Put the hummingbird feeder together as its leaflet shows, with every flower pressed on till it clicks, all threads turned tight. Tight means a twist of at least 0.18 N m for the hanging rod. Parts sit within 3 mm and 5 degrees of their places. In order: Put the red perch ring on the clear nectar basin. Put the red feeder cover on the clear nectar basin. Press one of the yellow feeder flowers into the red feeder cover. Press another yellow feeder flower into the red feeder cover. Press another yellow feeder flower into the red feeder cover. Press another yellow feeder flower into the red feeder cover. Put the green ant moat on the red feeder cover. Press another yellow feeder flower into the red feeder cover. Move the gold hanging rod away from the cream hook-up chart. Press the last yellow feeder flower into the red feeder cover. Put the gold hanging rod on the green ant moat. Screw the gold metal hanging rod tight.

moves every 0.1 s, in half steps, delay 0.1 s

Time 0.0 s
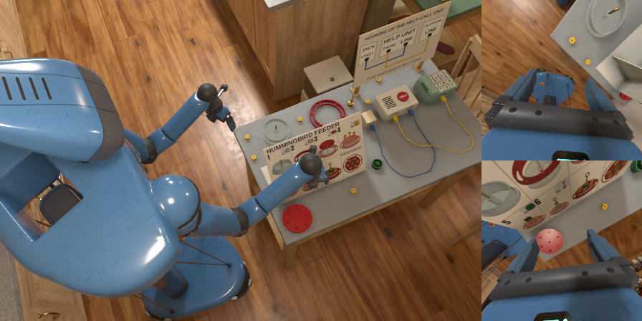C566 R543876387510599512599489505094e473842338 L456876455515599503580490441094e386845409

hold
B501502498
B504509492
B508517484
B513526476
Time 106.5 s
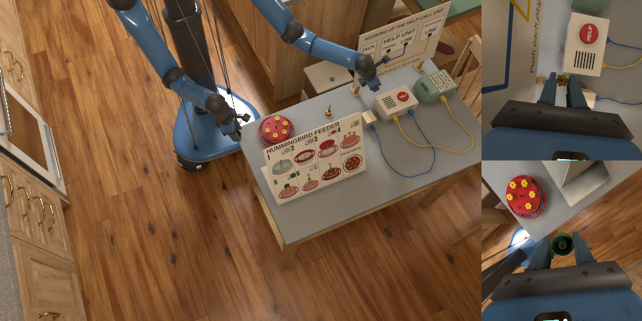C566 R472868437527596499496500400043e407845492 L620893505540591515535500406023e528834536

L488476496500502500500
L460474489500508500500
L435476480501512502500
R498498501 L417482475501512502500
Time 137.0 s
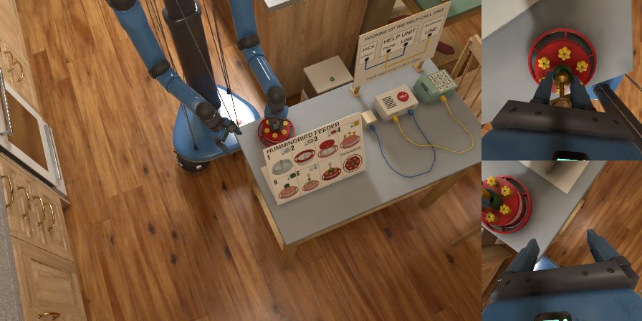C566 R466904445543588482461500408094e387858514 L511908470501600500402501521036e483856544

L500500500500500500464
hold
hold
hold
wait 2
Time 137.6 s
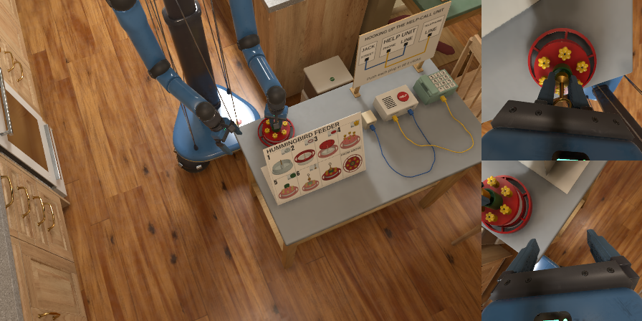C566 R466904445543588482461500408094e387858514 L511908470501600500402501521027e483856544

hold
hold
L500500500500528500500
L500502500500558500500
L498504501500582500500
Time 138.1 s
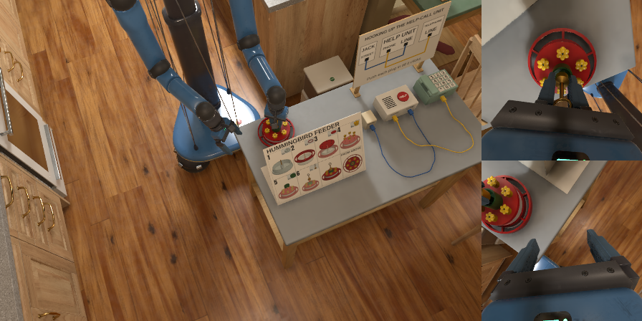C566 R466904445543588482461500408094e387858514 L511908470501600500413501549027e483856544

L500504500501600502500
L500506500501608502500
L501506502501608502500
L501506502501608502500
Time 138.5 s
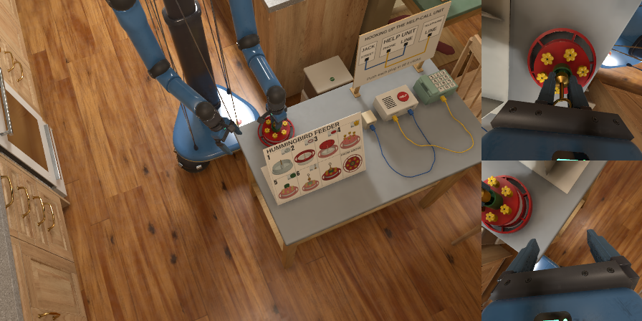C566 R466904445543588482461500408094e387858514 L511908469501600500466500594027e483856544

L501506502501608502500
L501506502502608499500
L500506500502608499500
L500506500503608501500
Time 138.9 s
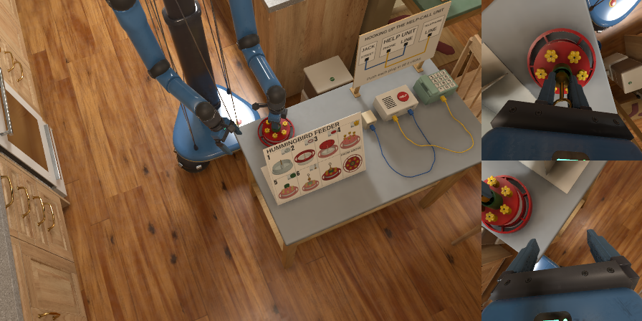C566 R466904445543588482461500408094e387858514 L511908469501600499547500588027e483856544

L501506502503610501500
L501506502502610499500
L501506502502608499500
L501506502502608499500
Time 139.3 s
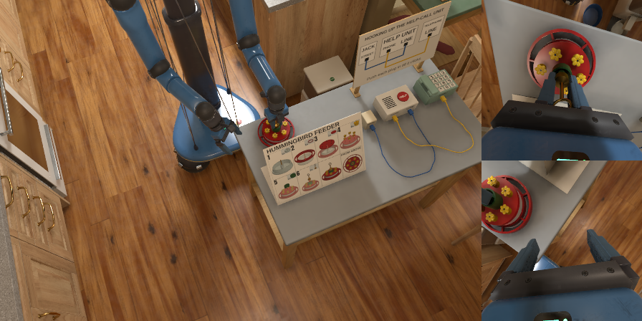C566 R466904445543588482461500408094e387858514 L511908469500600500599500514027e483856544

L501506502502608499500
L501506502502608499500
L500506500502610499500
L500506500502610499500
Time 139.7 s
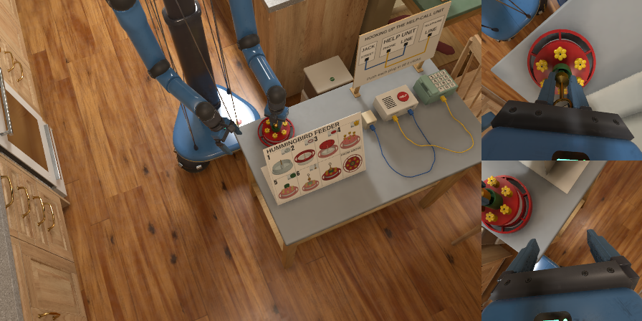C566 R466904445543588482461500408094e387858514 L511908469500600500577500436027e483856544

L501506502500608500500
L501506502500608500500
L501506502500608500500
L501506502500608500500
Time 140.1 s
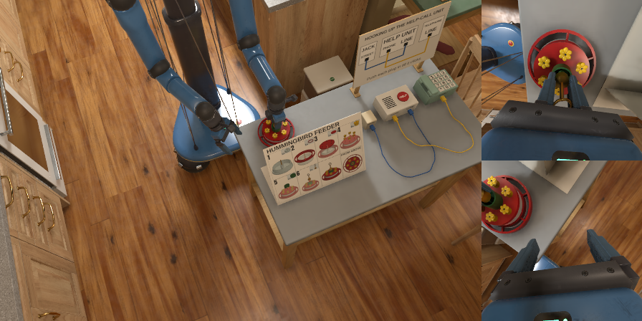C566 R466904445543588482461500408094e387858514 L511908469500600500515500401027e483856544

L500506500500608500500
L500506500502608499500
L501504502502606499500
L501504502500590500500
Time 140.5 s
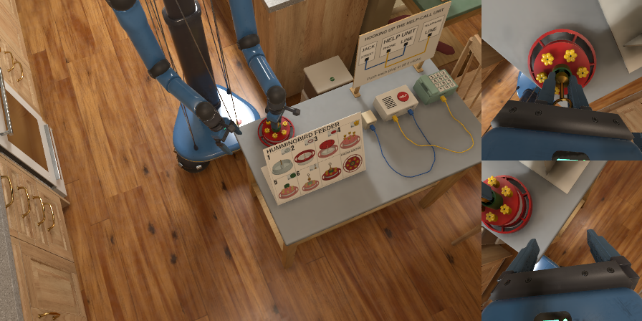C566 R466904445543588482461500408094e387858514 L511908469500600500431500428027e483856544

L501502502501568502510
L500502500502538499500
hold
L499500503500502500500
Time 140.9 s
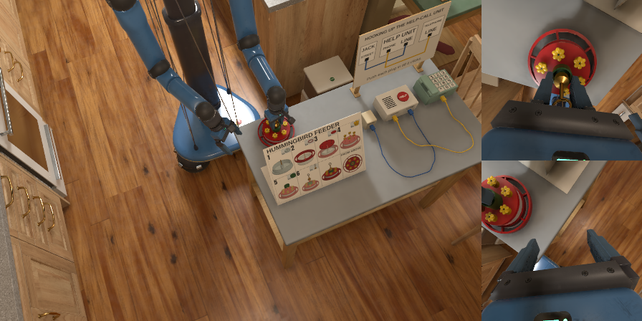C566 R466904445543588482461500408094e387858514 L511909470501600500416501446037e483856544

L501500502500496500500
L500500500500472500500
L499498498500444500500
L500498500498420501500
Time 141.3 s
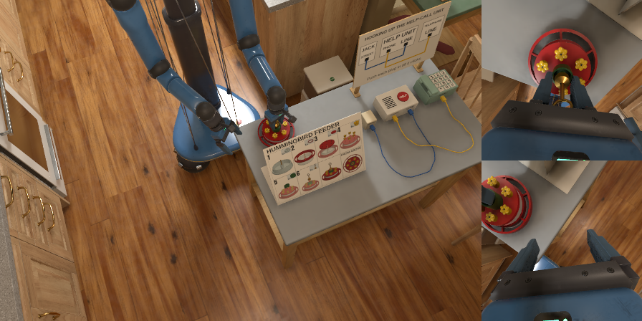C566 R466904445543588482461500408094e387858514 L511908470500600500435501424037e483856544

L500500500498402501500
R500500500 L500500500500392500500
L500500500500392500500
L498500501500392500500
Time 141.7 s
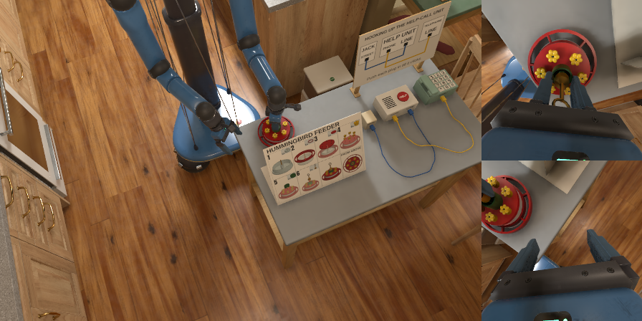C566 R466904444543588482461500408094e387858514 L511909470500600500501500400037e483856544

L498498501500392500500
L500498500500392500500
L500500500500392500500
L500500500500392500500
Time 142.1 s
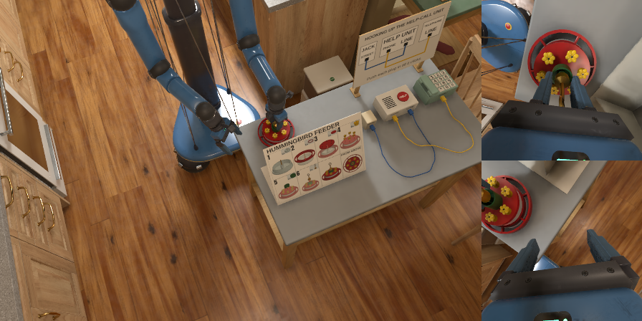C566 R466904444543588482461500408094e387858514 L511909470500600500575500434037e483856544

L500500500500392500500
L500498500500392500500
L500498500500392500500
L500500500500392500500
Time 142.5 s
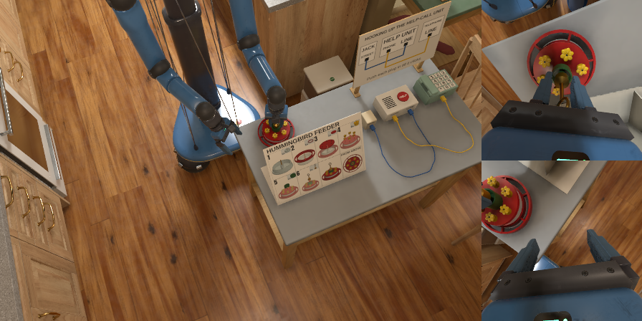C566 R466904444543588482461500408094e387858514 L511908470500600500598500521037e483856544

L500500500500392500500
L500498500500392500500
L500498500500392500500
L500500500499392498500
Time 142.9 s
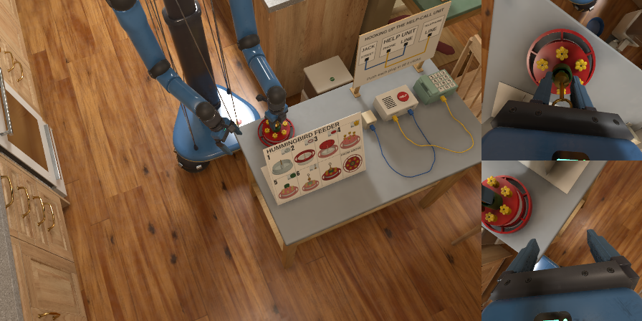C566 R466904444543588482461500408094e387858514 L511908469501600500550500587037e483856544

L499500503499392498500
L499500503500394500500
L500500500500392500500
L500498500500392500500
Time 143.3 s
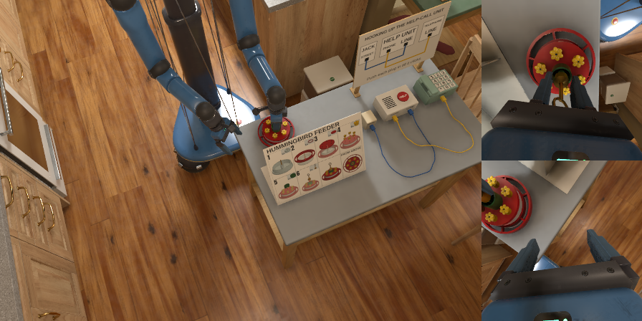C566 R466904444543588482461500408094e387858514 L511908470501600501480500598037e483856544

L500498500498392501500
L500500500497392499500
L500500500499396498500
L500498500500410500500
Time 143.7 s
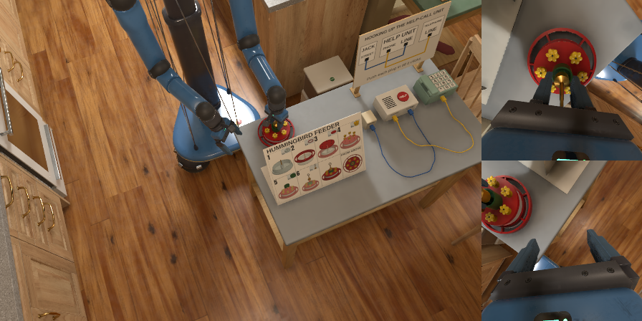C566 R466904444543588482461500408094e387858514 L511908470501600500410501544037e483856544

L500498500500432500500
L500500500500462500500
hold
hold
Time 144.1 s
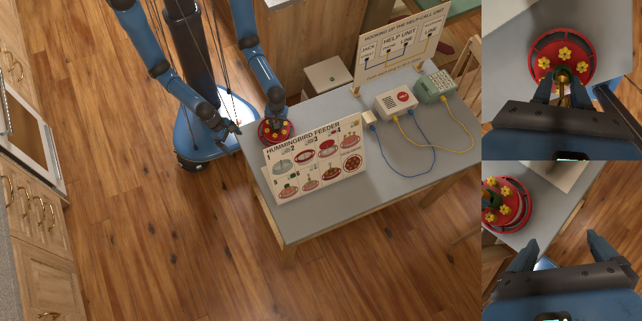C566 R466904444543588482461500408094e387858514 L511908470500600500402500521037e483856544

L498500501500502500463
hold
L500500500500500500500
hold
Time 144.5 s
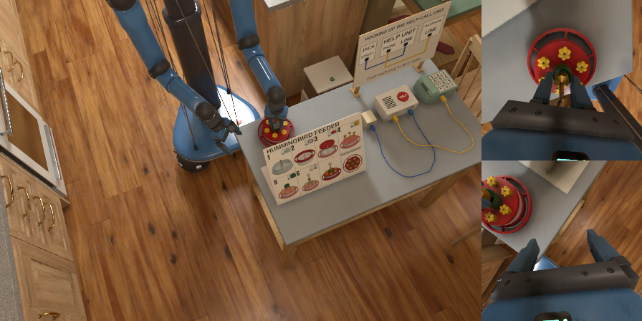C566 R466904444543588482461500408094e387858514 L511908470501600500402500522027e483856544

hold
hold
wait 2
L500500500500526500500
L500502500500558500500
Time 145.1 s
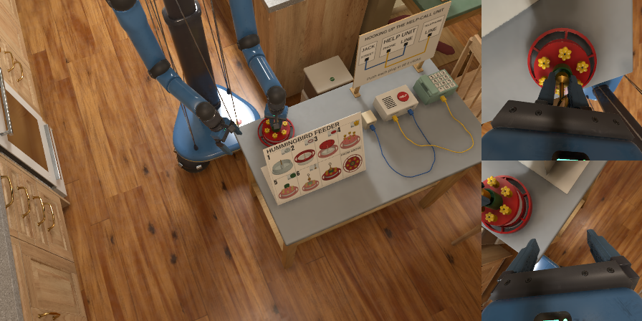C566 R466904444543588482461500408094e387858514 L511908470501600500404500530027e483856544

L500502500500582500500
L500504500500598500500
L500504500500606500500
L500506500500608500500
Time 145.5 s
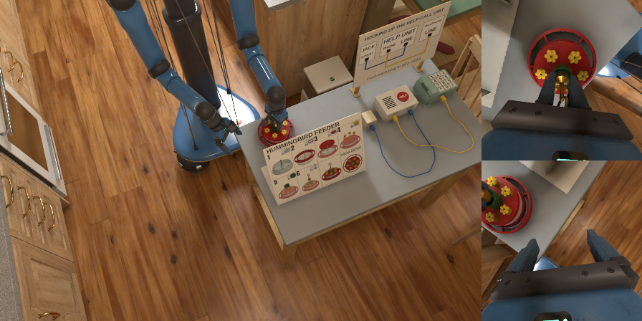C566 R466904445543588482461500408094e387858514 L511908470501600500457500590027e483856544

L500506500502608499500
L500506500502608499500
L498506501501608502500
L499506503501608502500
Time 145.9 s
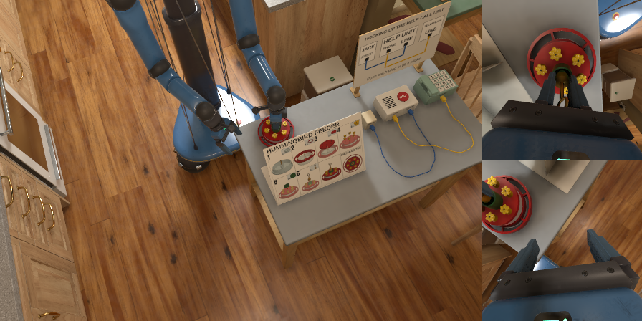C566 R466904445543588482461500408094e387858514 L511908469501600499537500593027e483856544

L499506503503608501500
L499506503502608499500
L499506503502608499500
L499506503503610501500
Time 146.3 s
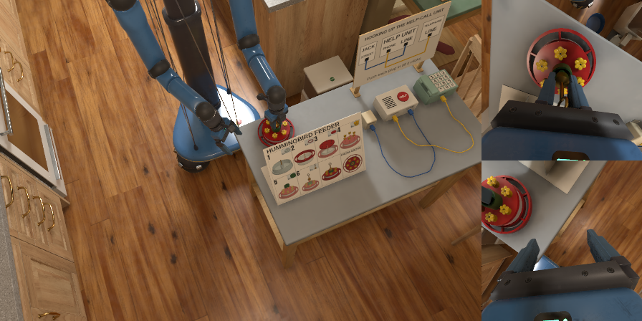C566 R466904444543588482461500408094e387858514 L511908469501600499594500534027e483856544

L499506503503610501500
L501506502502608499500
L501506502502608499500
L501506502502608499500
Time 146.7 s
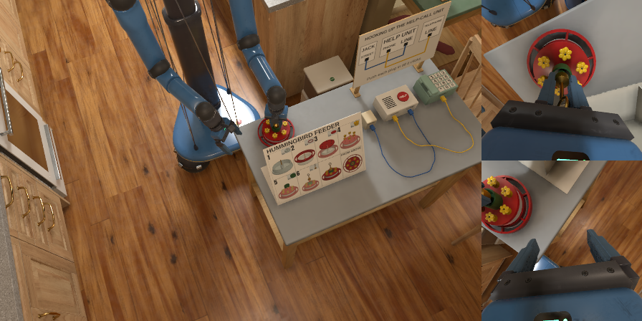C566 R466904445543588482461500408094e387858514 L511909469500600500593500463027e483856544

L501506502500608500500
L501506502500608500500
L501506502502608499500
L501506502502608499500
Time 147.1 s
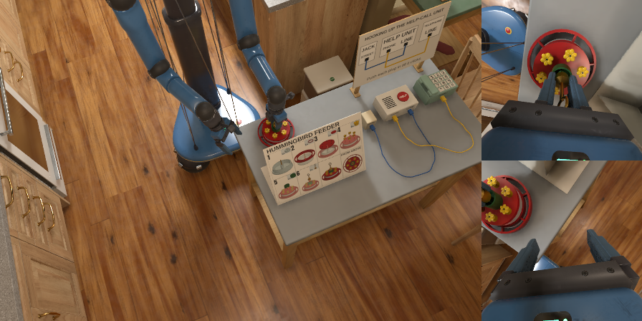C566 R466904445543588482461500408094e387858514 L511909469501600500525500403027e483856544

L501506502500608500500
L501506502501608502500
L501506502503608501500
L501504502502604499500
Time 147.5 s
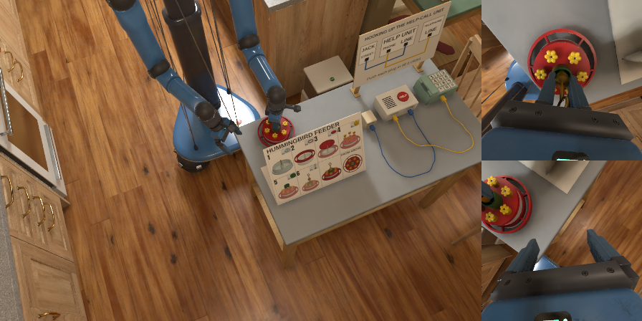C566 R466904445543588482461500408094e387858514 L511909470500600500454500411027e483856544

L501502502500588500500
L501502502500568500510
L500502500500538500500
hold
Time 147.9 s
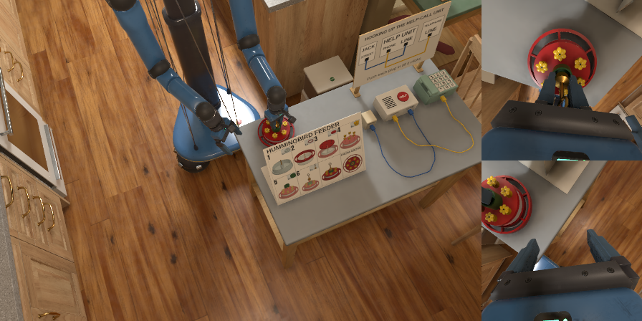C566 R466904444543588482461500408094e387858514 L511909470500600500416500445033e483856544

hold
L500498500500496500500
L500498500500472500500
L500500500500444500500
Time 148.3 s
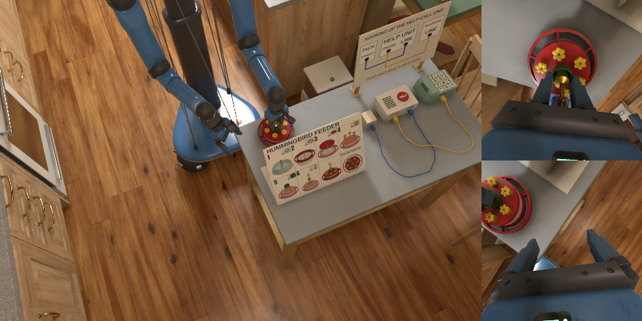C566 R466904444543588482461500408094e387858514 L511909470500600500425500434037e483856544

L500500500500420500500
L500500500500402500500
L500498500500394500500
L500498500500392500500
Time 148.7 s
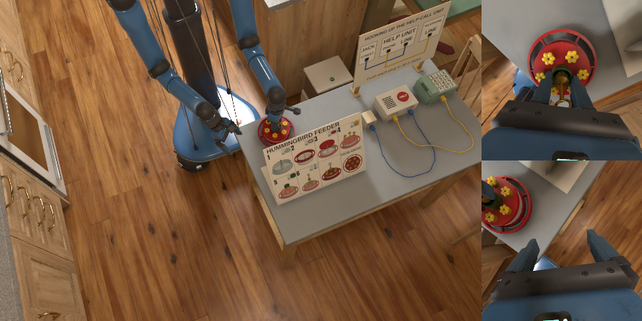C566 R466904444543588482461500408094e387858514 L511909469500600500491500400037e483856544

L498500501500392500500
L498500501500392500500
L500500500500392500500
L500500500500392500500
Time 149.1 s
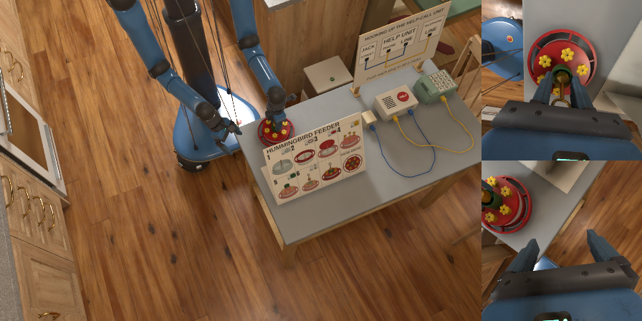C566 R466904444543588482461500408094e387858514 L511909470500600500559500420037e483856544

L501498502500392500500
L501498502500392500500
L500500500500392500500
L500500500500392500500
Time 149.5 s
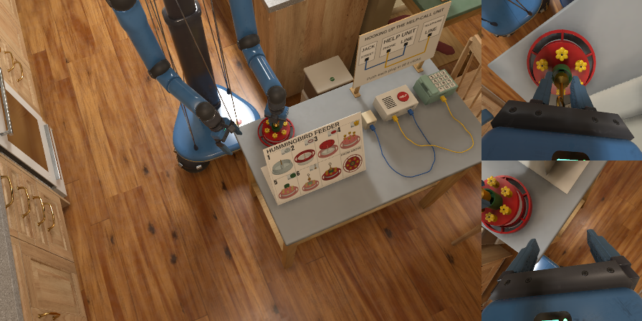C566 R466904444543588482461500408094e387858514 L511909470500600500600500501037e483856544

L500498500500392500500
L500498500500392500500
L500500500500392500500
L500500500500392500500
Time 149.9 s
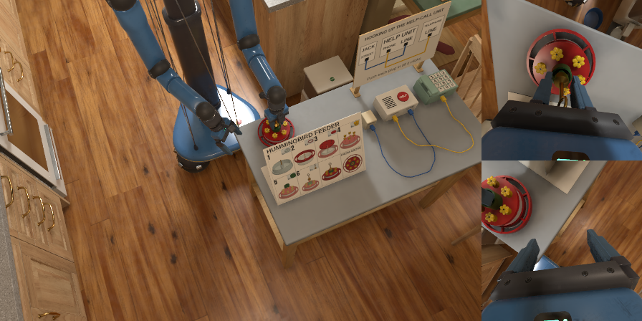C566 R466904444543588482461500408094e387858514 L511909470500600500567500574037e483856544

L500500500500392500500
L498500501500392500500
L498498501500392500500
L500498500499392498500
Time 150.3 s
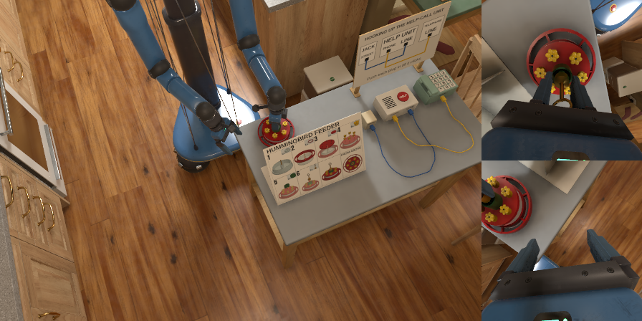C566 R466904444543588482461500408094e387858514 L511909470500600500490500599037e483856544

L500500500499392498500
L500500500500392500500
L500500500500392500500
L500498500500394500500
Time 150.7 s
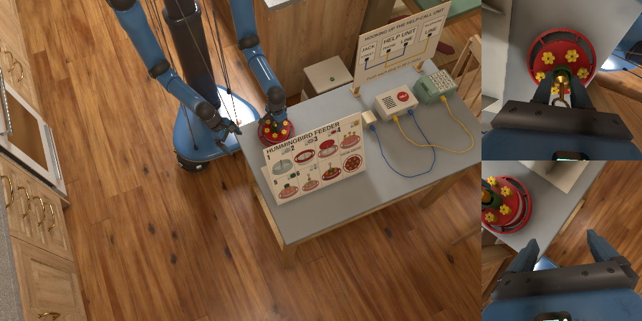C566 R466904444543588482461500408094e387858514 L511909469501600501426500567037e483856544

L499500503500412500500
L501500502499432498500
L500500500499462498500
hold
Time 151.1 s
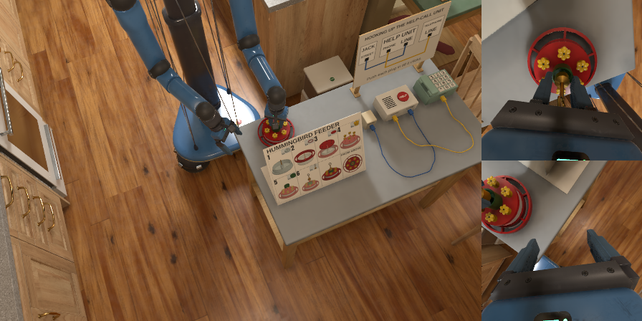C566 R466904444543588482461500408094e387858514 L511909470501600500402501521037e483856544

hold
L500498500500500500463
hold
hold
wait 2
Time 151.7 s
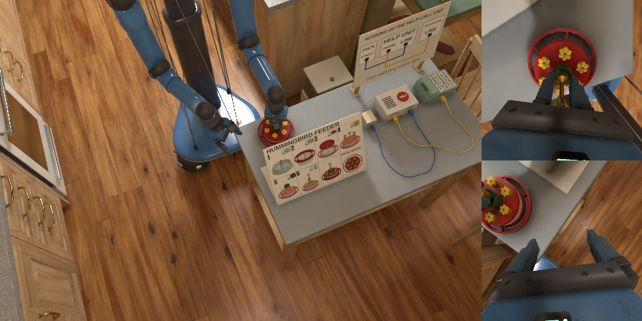C566 R466904444543588482461500408094e387858514 L511908470501600500402501521027e483856544

hold
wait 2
L500502500500532500500
L500502500500568500500
L500504500501590502500
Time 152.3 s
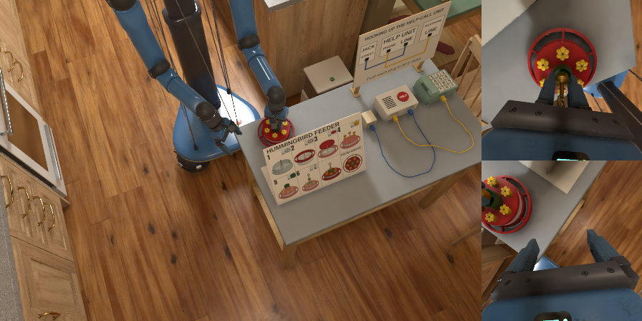C566 R466904445543588482461500408094e387858514 L511908470501600500411501545027e483856544

L500506500501602502500
L500506500501608502500
L500508500501608502500
L498508501501608502500
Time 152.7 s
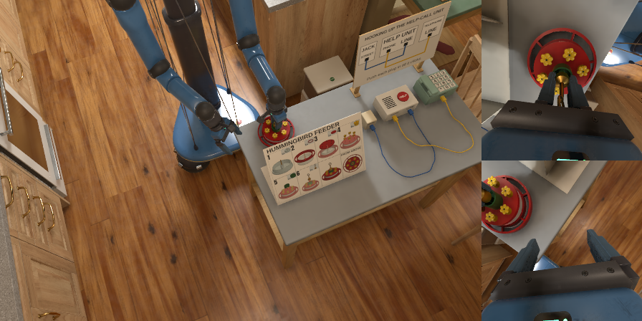C566 R466904445543588482461500408094e387858514 L511909470501600500470500595027e483856544

L498510501503608501500
L498512501503608501500
L499512503501610502500
L499512503501610502500
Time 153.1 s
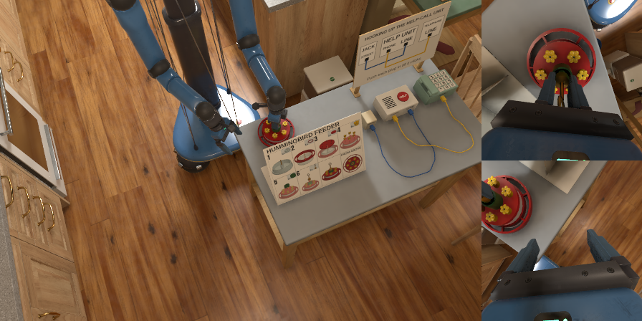C566 R466904445543588482461500408094e387858514 L511909469501600500551500586027e483856544

L498512501503608501500
L498512501502608499500
L499512503500610500500
L499512503503610501500
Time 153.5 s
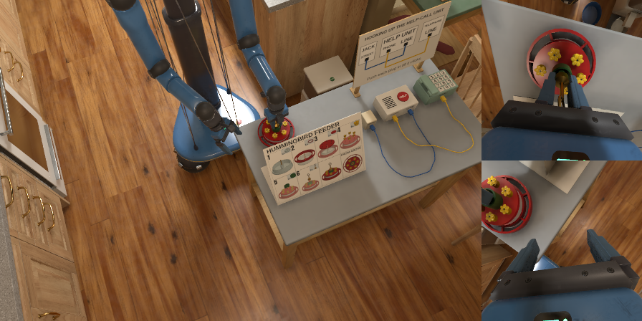C566 R466904445543588482461500408094e387858514 L511909469501600499598499520027e483856544

L499512503503608501500
L500512500503608501500
L501512502503608501500
L501512502500610500500
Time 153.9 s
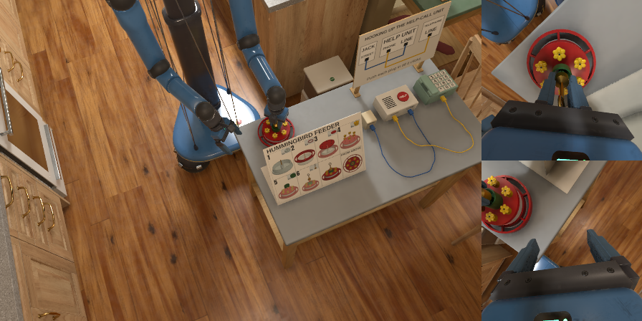C566 R465904445543588482461500408094e387858514 L511909469501600500581499441027e483856544

L499512503501606502500
L499512503503594501500
L501512502503582501500
L501512502501568502500
